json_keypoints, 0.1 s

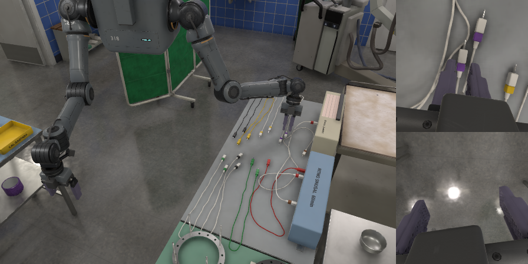R 585 -149 101, 0 0 -100, 0 -100 0, 94. L -7 681 39, 39 -7 -92, -17 -98 1, 18. Base. Camera 1197 503 996, -75 -17 -65, -19 98 -3
{"right": {"points": [584.8, -148.7, 220.6, 584.7, -91.7, 100.6, 584.7, -205.7, 100.6]}, "left": {"points": [-53.0, 690.1, 149.6, -9.9, 662.5, 39.4, -3.3, 700.2, 39.1]}, "base": [0.0, 0.0, 0.000]}

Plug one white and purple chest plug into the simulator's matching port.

{"right": {"points": [584.8, -148.6, 220.6, 584.8, -91.6, 100.6, 584.8, -205.6, 100.6]}, "left": {"points": [-46.3, 688.8, 131.6, -3.2, 661.6, 21.3, 3.3, 699.3, 21.2]}, "base": [0.0, -0.1, 0.000]}
